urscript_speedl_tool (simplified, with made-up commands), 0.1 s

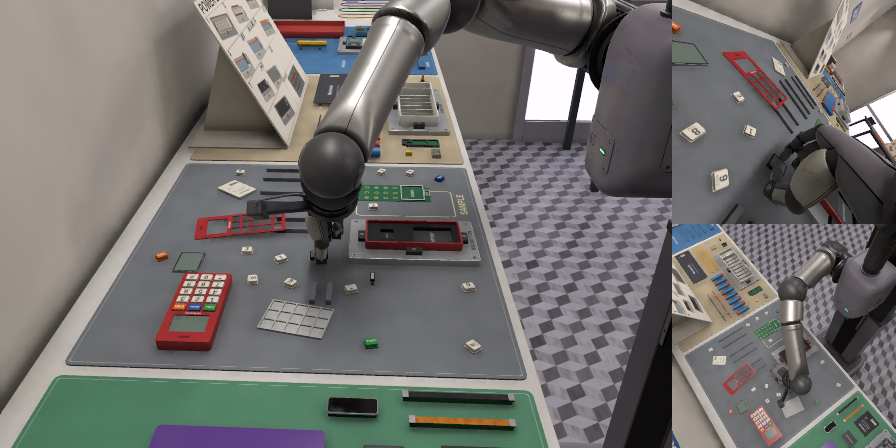R -23 458 707, 0 100 0, -4 0 100, 7, tips 15 25 90, 15 51 92, 5 37 59, -8 34 53. Base. Camera 473, 0 50 87, 100 1 0

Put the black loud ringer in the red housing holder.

speedl(in_tool([-0.057, 0.046, -0.067, 0.12, -0.01, 1.42]), a=5)
rq_move(255)
set_thumb([0.000, 0.000, 0.000])
set_index([0.000, 0.000, 0.000])
set_middle([0.000, 0.000, 0.000])
set_ring([0.000, 0.000, 0.000])
set_base([0.000, 0.000, 0.00])
